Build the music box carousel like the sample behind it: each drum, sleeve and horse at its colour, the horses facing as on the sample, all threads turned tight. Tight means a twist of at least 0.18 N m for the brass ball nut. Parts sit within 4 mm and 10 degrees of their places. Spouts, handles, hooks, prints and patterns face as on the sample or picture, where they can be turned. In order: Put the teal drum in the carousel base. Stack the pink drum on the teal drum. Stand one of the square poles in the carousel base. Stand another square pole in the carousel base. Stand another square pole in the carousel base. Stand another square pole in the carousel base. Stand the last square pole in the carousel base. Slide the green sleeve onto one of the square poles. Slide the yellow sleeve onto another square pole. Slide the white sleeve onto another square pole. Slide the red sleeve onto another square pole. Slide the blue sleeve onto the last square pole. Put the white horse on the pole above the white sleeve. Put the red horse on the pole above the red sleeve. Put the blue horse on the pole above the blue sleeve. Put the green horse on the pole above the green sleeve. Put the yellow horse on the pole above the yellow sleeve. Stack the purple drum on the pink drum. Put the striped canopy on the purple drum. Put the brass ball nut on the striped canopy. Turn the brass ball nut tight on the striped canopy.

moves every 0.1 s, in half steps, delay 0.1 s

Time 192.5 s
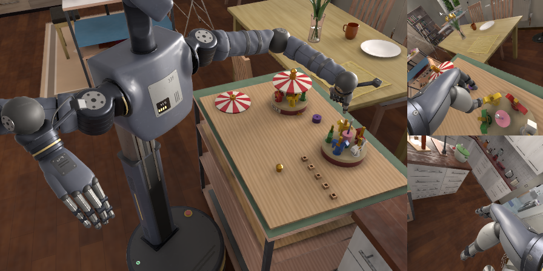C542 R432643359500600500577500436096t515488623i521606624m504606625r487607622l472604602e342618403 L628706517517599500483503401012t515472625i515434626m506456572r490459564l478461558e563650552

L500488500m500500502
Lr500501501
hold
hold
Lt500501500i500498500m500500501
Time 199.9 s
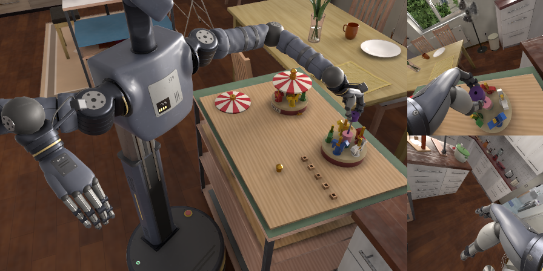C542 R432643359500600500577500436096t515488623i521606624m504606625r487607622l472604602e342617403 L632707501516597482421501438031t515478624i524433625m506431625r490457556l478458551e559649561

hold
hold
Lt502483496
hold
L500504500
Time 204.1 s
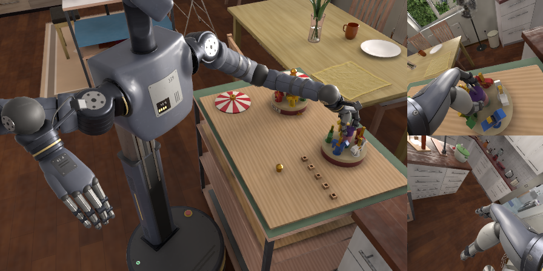C542 R432643359500600500577500436096t515488623i521606624m504606625r487607622l472604602e342618403 L632723501515597482421501438037t515481624i525429626m506429625r490457556l478458551e546688550

L498464518502514500500t500507500i500491500m500491500r500502504l501502503
L497466536503528503500t500504500i499493500r500501503l501503504
L494464566501534502500r500501506l500501504
L490464590501532502500l500500503
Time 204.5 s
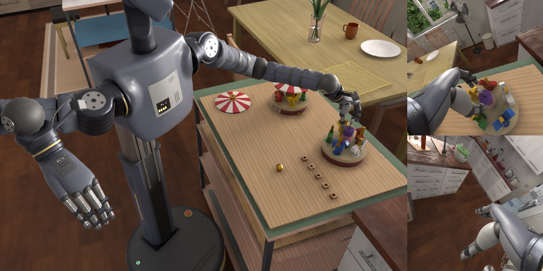C542 R432643359500600500577500436096t515488623i521606624m504606625r487607622l472604602e342618403 L631716507512598481413501450051t515486624i524421626m506421625r490458559l479461555e546684556

L485464601501530502500l500500503e458440593
L481464600502528500500r500500502e450454578
L477466599502526500500r500500502l500500502e441478562
L473470600504522501500
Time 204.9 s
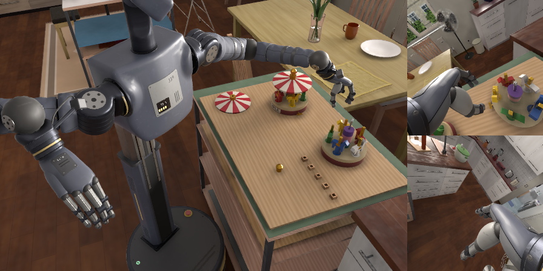C542 R432643359500600500577500436096t515488623i521606624m504606625r487607622l472604602e342618403 L628709529507598480404501471051t515486624i524420626m506420625r490459564l478461558e537672576

L469472601504522501500r500500501l501500501
L462472602502522500500r500501501
L456474600502520500500
L449476597504522501500
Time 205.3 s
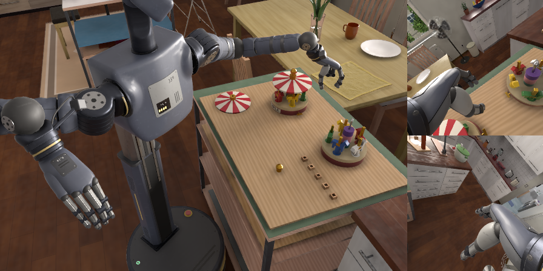C542 R432643359500600500577500436096t515488623i521606624m504606625r487607622l472604602e342618403 L620703550503598481401501487051t515486624i524420626m506420625r490460566l479460559e523675584

L442476591504522501500
L438478585504522501500
L431482580504522501500e443506513
L423484576502522500500e441504512
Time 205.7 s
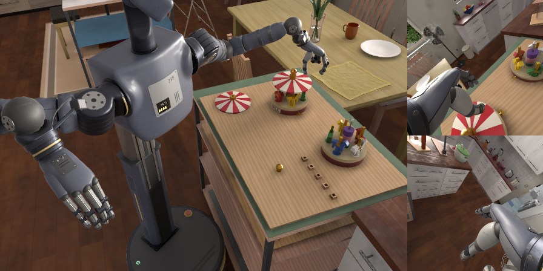C542 R432643359500600500577500436096t515488623i521606624m504606625r487607622l472604602e342618403 L605697572500599483400501506051t515486624i524420626m506420625r490460566l479460559e507679587

L417486570502522500500e440506508
L412490563502522500500e439508505
L406494553504522501500e437506503
L402498546504522501500e435508498
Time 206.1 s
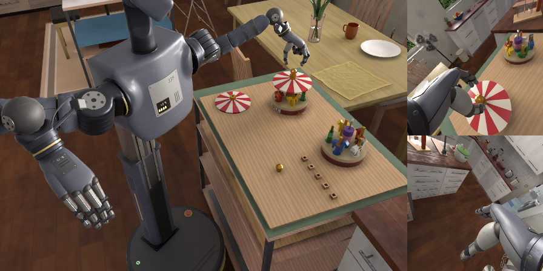C542 R432643359500600500577500436096t515488623i521606624m504606625r487607622l472604602e342618403 L585695587498599485402501522051t515486624i524420626m506420625r490460566l479460559e493681589

L400502539502522500500e433506496
L397508532502524500500
L395514525502524500500
L394518521502524500500
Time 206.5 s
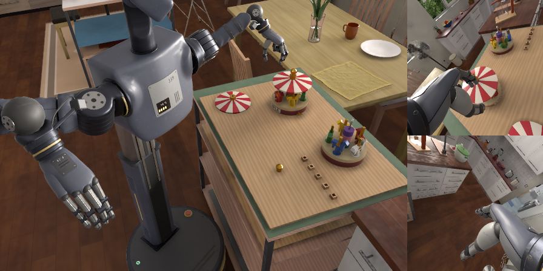C542 R432643359500600500577500436096t515488623i521606624m504606625r487607622l472604602e342618403 L562696594496599488408501538051t515486624i524420626m506420625r490460566l479460559e477683587

L395526515502524500500
L397534507502524500500
L400542504502524500500
L405552501502526500500
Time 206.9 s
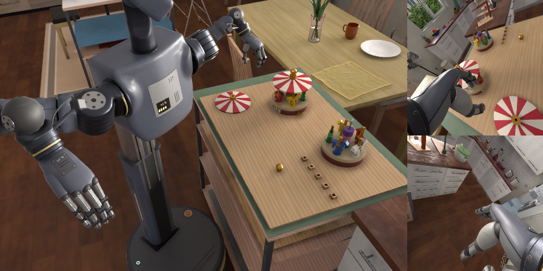C542 R432643359500600500577500436096t515488623i521606624m504606625r487607622l472604602e342618403 L539703597495599491416501555051t515486624i524420626m506420625r490460566l479460559e462685580

L416566498502528500500
L431582497502530500500
L455596499502528500500
L476602498502522500500
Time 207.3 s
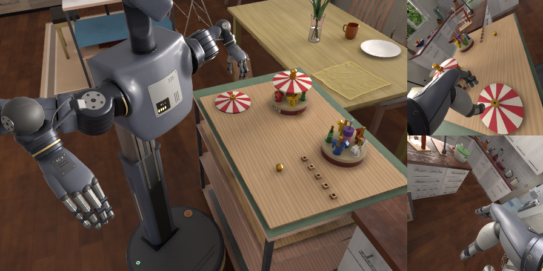C542 R432643359500600500577500436096t515488623i521606624m504606625r487607622l472604602e342618403 L525718596494600493428500569051t515486624i524420626m506420625r490460566l479460559e454687574

L490598500500514500500
L498586500
L502560500
L500536500
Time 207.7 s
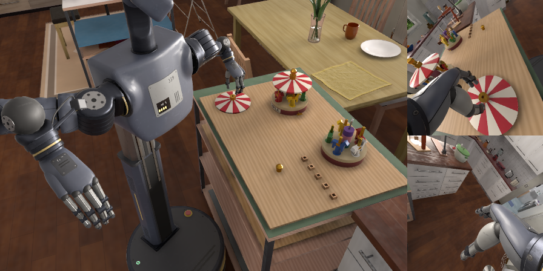C542 R432643359500600500577500436096t515488623i521606624m504606625r487607622l472604602e342618403 L523738596493600493434501575051t515486624i524420626m506420625r490460566l479460559e454692570

L500516500
hold
hold
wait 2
L500506500502498499500t500495500i500505500m500505500
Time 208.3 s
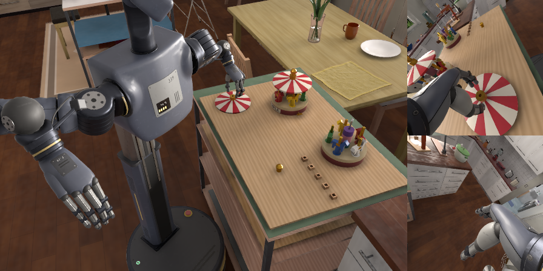C542 R432643359500600500577500436096t515488623i521606624m504606625r487607622l472604602e342618403 L523741596493600494434500575051t515486624i524420626m506420625r490460566l479460559e455693569

L500514500
L500520498t500495500i500506500m500505500
L500522500t500496500i500506500m500505500
L500518500t500496500i500506500m500505500
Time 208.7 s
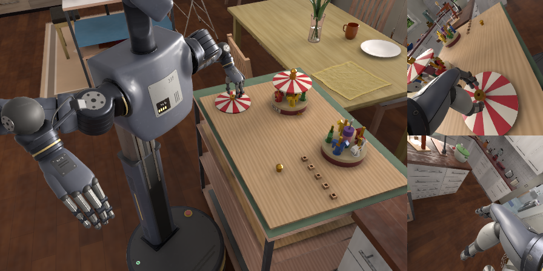C542 R432643359500600500577500436096t515488623i521606624m504606625r487607622l472604602e342618403 L523744596494600495433500575040t515481624i524426626m506426625r490460566l479460559e455694568

L500512500t500496500i500506500m500505500
L500508500t500496500i500506500m500505500
Lt500495500i500506500m500505500
Lt500495500i500506500m500505500
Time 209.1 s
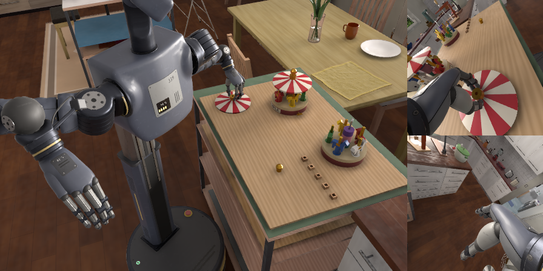C542 R432643359500600500577500436096t515488623i521606624m504606625r487607622l472604602e342618403 L523747596494600495433500575027t515476625i524435626m506433625r490460566l479460559e455695567

Lt499500500i500502500m500505500
Lm500505500
Lt500493499i499505499m500502499
Lt501483496i499508498m500504498r500500498l500500498
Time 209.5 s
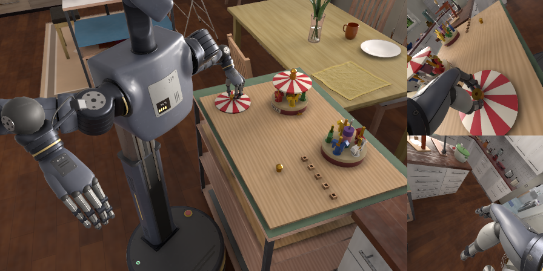C542 R432643359500600500577500436096t515488623i521606624m504606625r487607622l472604602e342618403 L523747596494600495433500575025t515477625i524437626m506437626r490460566l479460559e455695567

L500490500t502479495i499510497m500505497r500500497
L500474500t502481495m500506497r500500497l501500497
L502446499t502481495i498511497m500508497r500500497e495492505
L505422495500498500500m499509497r500500497l501499498
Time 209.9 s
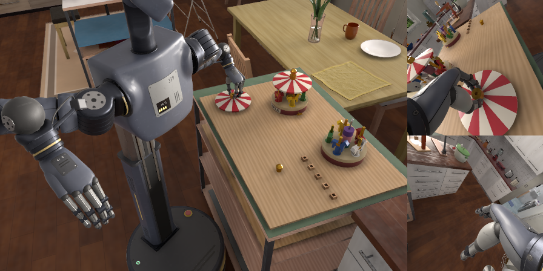C542 R432643359500600500577500436096t515488623i521606624m504606625r487607622l472604602e342618403 L523743596494600495433500575022t515474625i525437626m507436625r490460563l479460557e455694568

L516406485500496500500t503479494i498512496m499510496r500500497l500500498
L527402476500494500500t504477493i498513496m499511496r500500497l500500498
L539408466500494500500t504475492i497514495m500511495l500500498
L550418457500494502500i497513495r500499498l500499498
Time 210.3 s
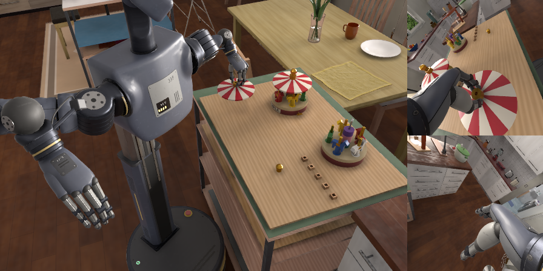C542 R432643359500600500577500436096t515488623i521606624m504606625r487607622l472604602e342618403 L527722592494600495431500572021t515474625i525438626m506437625r490460559l479460554e454691570

L558426450498494501500r500499498l500499498
L563434446498494500500
L568442443
L571448439500496500500r499499499l500499499
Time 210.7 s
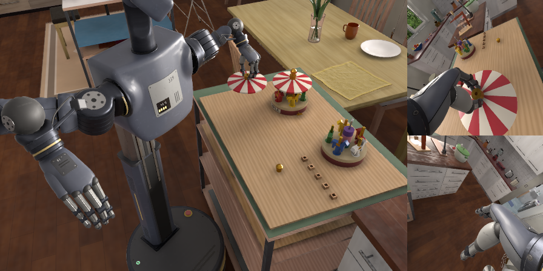C542 R432643359500600500577500436096t515488623i521606624m504606625r487607622l472604602e342618403 L540707581494600494428500569021t515474625i524438626m506437625r490459557l478459552e460689576

L572454435500494500500
L574460434e569500521
L576464434499496498500r500498499e576500517
L576468434498494500500
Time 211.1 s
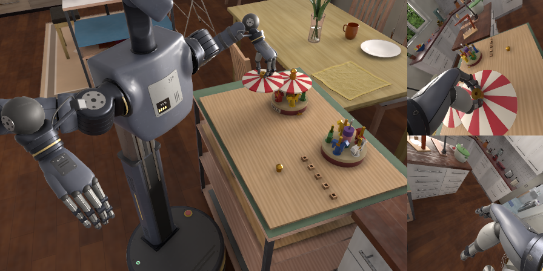C542 R432643359500600500577500436096t515488623i521606624m504606625r487607622l472604602e342618403 L557697567494600494426499567021t515474625i524438626m506437625r490458556l478458551e474688582

L577472433500494500500
L579474431500496498500
L579478431500496498500
L579482431500496500500
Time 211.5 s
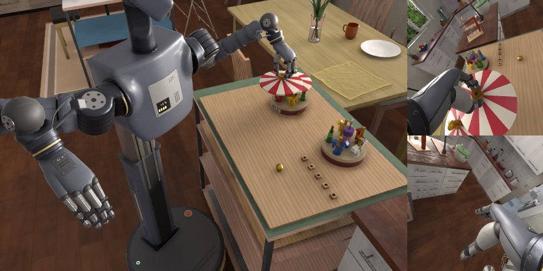C542 R432643359500600500577500436096t515488623i521606624m504606625r487607622l472604602e342618403 L574691552494600494424499565021t515474625i524438626m506437625r490457556l478458551e492685585

L579486431498496500500
L579488431499494498500
L581490432
L581494432500496498500
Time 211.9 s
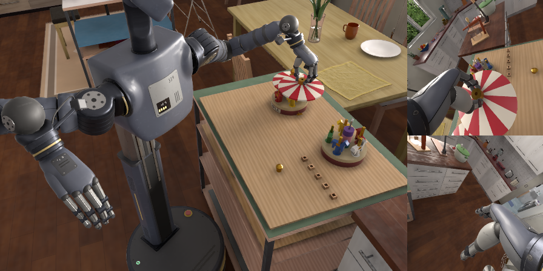C542 R432643359500600500577500436096t515488623i521606624m504606625r487607622l472604602e342618403 L594688535494600494421499562021t515474625i524438626m506437625r490457556l478458551e516676586

L579498429498494500500e578442493
L579500429498494500500e577432490
L581504430499494498500e576422486
L581508430500494498500e575402481
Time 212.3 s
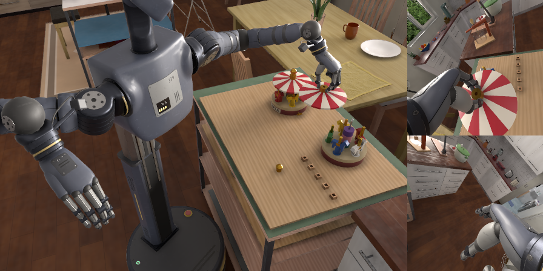C542 R432643359500600500577500436096t515488623i521606624m504606625r487607622l472604602e342618403 L611688519494600493419499558021t515474625i524438626m506437625r490457556l478458551e534661583

L577514433500494498500e575378471
L573520440499494498500e570346458
L564526450499492498500e565350436
L556534456499490498500e558398424
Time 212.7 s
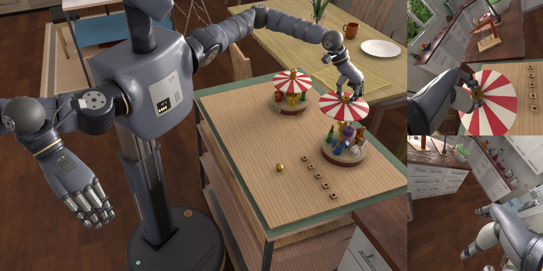C542 R432643359500600500577500436096t515488623i521606624m504606625r487607622l472604602e342618403 L625692507495600494417499555021t515474625i524438626m506437625r490457556l478458551e546638578

L537536466
L519530482498496500500
L507518498
L501506502499498498500
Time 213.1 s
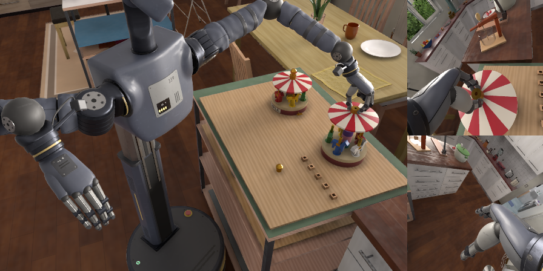C542 R432643359500600500577500436096t515488623i521606624m504606625r487607622l472604602e342618403 L632699501495600493414499552021t515474625i524438626m506437625r490457556l478458551e556623565

hold
hold
hold
L500502498500494500500
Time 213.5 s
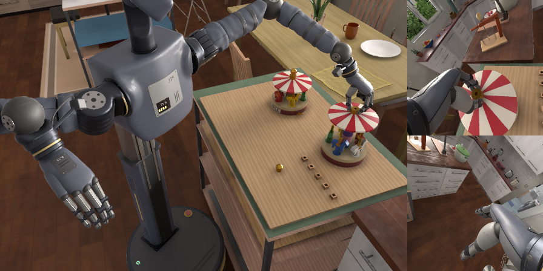C542 R432643359500600500577500436096t515488623i521606624m504606625r487607622l472604602e342618403 L632699501496600493414500551021t515474625i524438626m506437625r490457556l478458551e556623565

L500506500500486500500
L500506500500488500500
L500506500
L500508500
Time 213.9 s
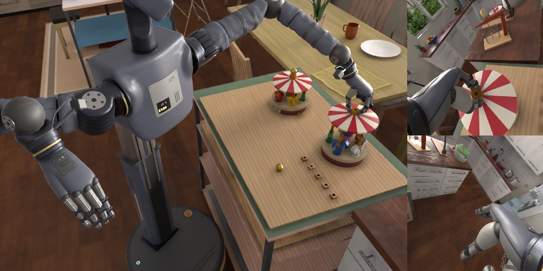C542 R432643359500600500577500436096t515488623i521606624m504606625r487607622l472604602e342618403 L632700501496600492411500545021t515474625i524438626m506437625r490457556l478458551e556622564

L500510500
hold
hold
hold
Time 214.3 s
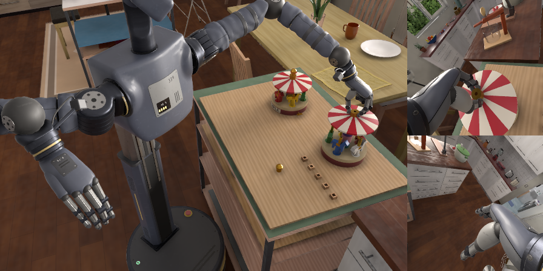C542 R432643359500600500577500436096t515488623i521606624m504606625r487607622l472604602e342618403 L632702501496600492411500545021t515474625i524438626m506437625r490457556l478458551e556622563

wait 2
L500516500
L500532500
L500542500t505475492m499510496
L500544500
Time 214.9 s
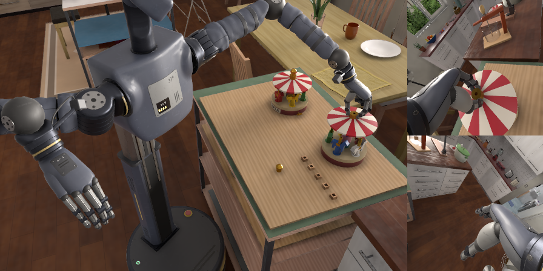C542 R432643359500600500577500436096t515488623i521606624m504606625r487607622l472604602e342618403 L632706501496600492411500545021t515474625i524438626m506437625r490457556l478458551e557623562

L498536500
L500522500
L500508500t501476492
hold
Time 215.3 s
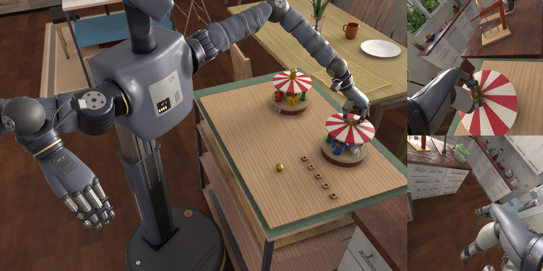C542 R432643359500600500577500436096t515488623i521606624m504606625r487607622l472604602e342618403 L632714501496600493411500545021t517473625i524438626m506437625r490457556l478458551e560624559

hold
hold
Lt501487497i499507498m500505498
Lt501500500i500501500m500501500
Lt500501500i500498500m500499500
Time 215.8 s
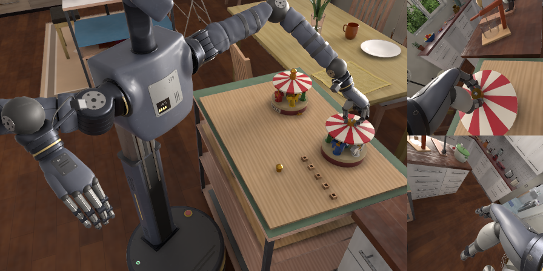C542 R432643359500600500577500436096t515488623i521606624m504606625r487607622l472604602e342618403 L632714501496600492411500545022t517474625i524438626m506437625r490457556l478458551e560624559

Lt500502500i500497500m500497500
Lt500503500i500496500m500496500
Lt499507500i500491500m500492500r500501502l500501501
Lt499510500i500487500m500488500r500504503l501503503
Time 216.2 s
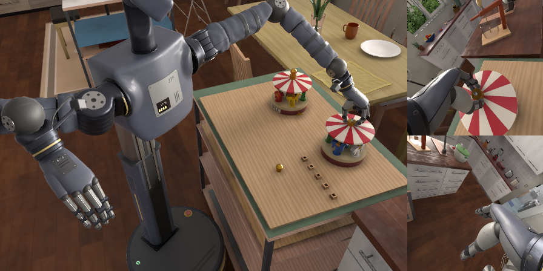C542 R432643359500600500577500436096t515488623i521606624m504606625r487607622l472604602e342618403 L632713501496600492411500545029t517477625i524434626m506433626r490457556l478458551e560624559

Lt499506500r500502506l500501504
Lr500501504l500501503
Lr500500503l500499504
Lr500500502
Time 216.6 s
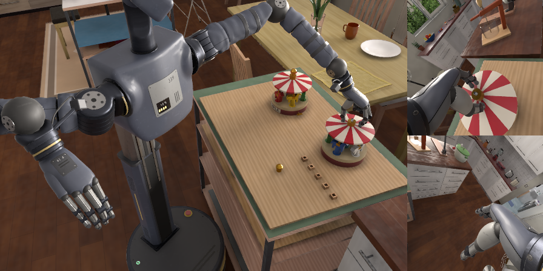C542 R432643359500600500577500436096t515488623i521606624m504606625r487607622l472604602e342618403 L632714501496600492411500545048t516485625i524422626m506422626r490460561l478460555e560624559

Lr500500502l501500502
L500498500r500500502l500500501
Lr500500502
L500488500r500500502l500501501
L498470500r500500502
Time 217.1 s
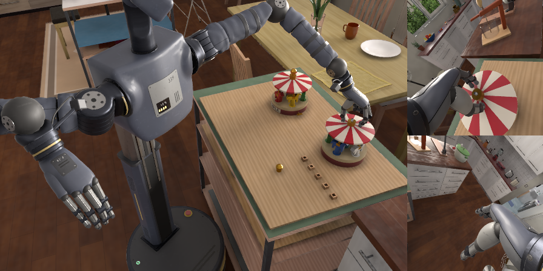C542 R432643359500600500577500436096t515488623i521606624m504606625r487607622l472604602e342618403 L632713501496600492411500545048t516485625i524422626m506422626r490460564l478460558e560624559

L483454504502498500500
L456442512504496501500l501500501
L437454511502496499500l501500501
L434482508502498499500
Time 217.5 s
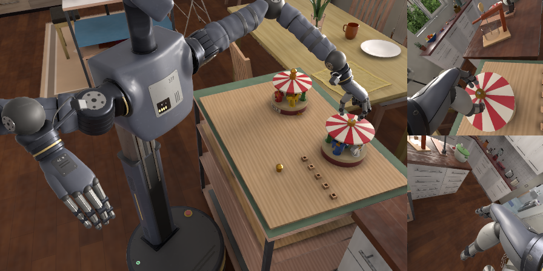C542 R432643359500600500577500436096t515488623i521606624m504606625r487607622l472604602e342618403 L626703502497600494410500543048t516485625i524422626m506422626r490460566l479461559e552624570

L439506505e459594558
L440514500e453652548
L427526494502498500500e444664534
L413538495
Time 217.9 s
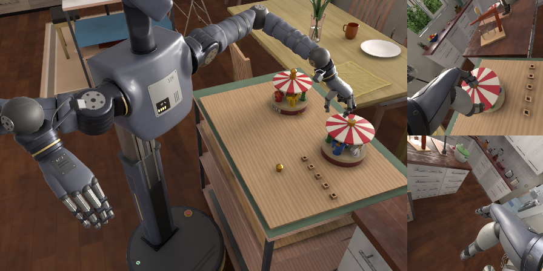C542 R432643359500600500577500436096t515488623i521606624m504606625r487607622l472604602e342618403 L614703503497600495410500543048t516485625i524422626m506422626r490460566l479461560e544644579

L406546489502498499500
L406550481502498499500
L410554471504498501500
L418558465502498500500
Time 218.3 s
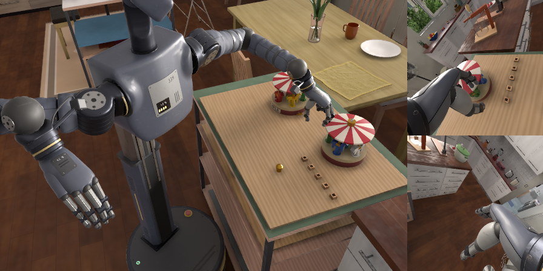C542 R432643359500600500577500436096t515488623i521606624m504606625r487607622l472604602e342618403 L595712500499600496409501541048t516485625i524422626m506422626r490460566l479461560e533665583

L425562461502498500500
L427564455502498500500
L430564450502498500500
L433564446502498499500
